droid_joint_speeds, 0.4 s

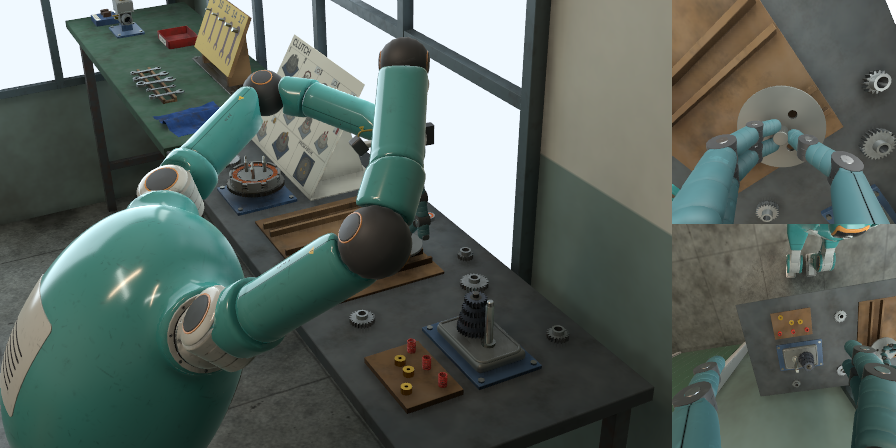R joints 168 73 -87 94 134 -115 -26, 398 -187 360, 0 0 -100, 0 100 0, 126, tips 0 -75 146, 12 74 147, -12 74 147. L joints 136 71 -98 98 -72 81 18, 544 202 72, 1 0 -100, 82 -57 0, 6, tips 0 11 145, 12 -11 146, -12 -12 147. Torso joints 328. Base. Camera -108 -1412 1070, 27 83 -49, 94 -33 -4

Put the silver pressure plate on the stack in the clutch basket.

[0.00, 0.00, 0.00, 0.00, 0.00, 0.00, 0.00, 0.00, 0.000, 0.000, 0.000, 0.000, 0.000, 0.000, 0.000, 0.000, 0.000, 0.16, 0.48, 0.12, 0.14, 0.10, 0.36, -0.33, 1.00, 0.000, -0.005, -0.002, 0.000, 0.005, 0.000, 0.000, 0.005, -0.002, 0.000, 0.000, 0.000, 0.000]
